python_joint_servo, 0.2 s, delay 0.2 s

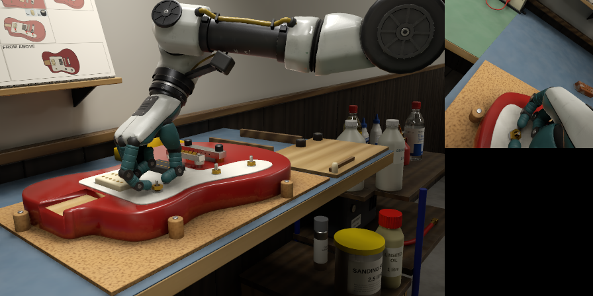R joints 51 3 49 36 -86 -59, 615 -160 56, -10 3 -99, 50 87 -2, 9, tips 20 29 107, 19 62 108, 6 44 64, -10 43 56, -22 42 51. Torso joints 441. Base. Camera 343 369 258, 29 -93 -24, -96 -29 -4
arm.servo_j([0.886, 0.052, 0.848, 0.622, -1.498, -1.024])
arm.gripper.move(0.009)
arm.move_thumb(0.020, 0.029, 0.107)
arm.move_index(0.019, 0.062, 0.108)
arm.move_middle(0.006, 0.044, 0.064)
arm.move_ring(-0.010, 0.043, 0.056)
arm.move_little(-0.022, 0.042, 0.051)
torso.move(0.441)
base.move(0.000, 0.000, 0.000)

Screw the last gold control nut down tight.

arm.servo_j([0.860, 0.049, 0.890, 0.613, -1.492, -1.025])
arm.gripper.move(0.010)
arm.move_thumb(0.017, 0.029, 0.107)
arm.move_index(0.018, 0.064, 0.108)
arm.move_middle(0.006, 0.043, 0.073)
arm.move_ring(-0.010, 0.041, 0.064)
arm.move_little(-0.022, 0.039, 0.058)
